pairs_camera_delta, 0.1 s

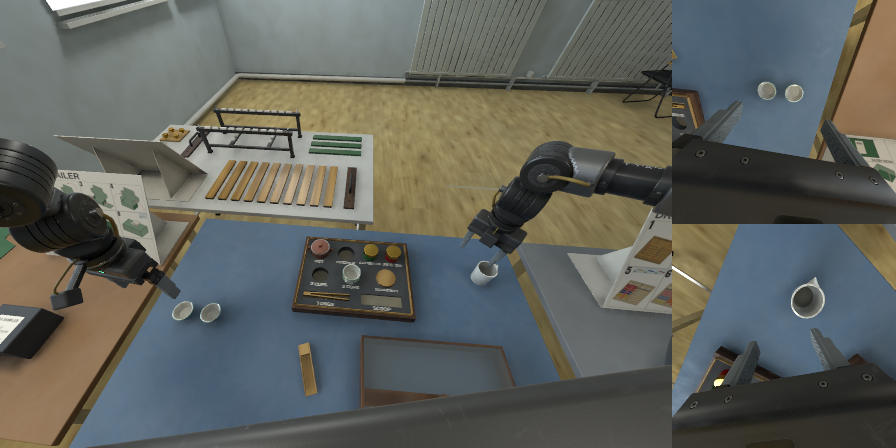R 397 78 674, -1 64 76, 69 56 -46, 71. L -396 132 508, 0 65 76, -98 -15 13, 110. Base. Camera 695, 0 -65 -76

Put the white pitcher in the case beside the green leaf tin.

R: position x=+37 y=+11 z=+0 rotation rx=-0.1 ry=+11.8 rz=+13.5 | L: position x=+0 y=+0 z=+0 | base forward=+0 left=+0 turn_left=+0.0
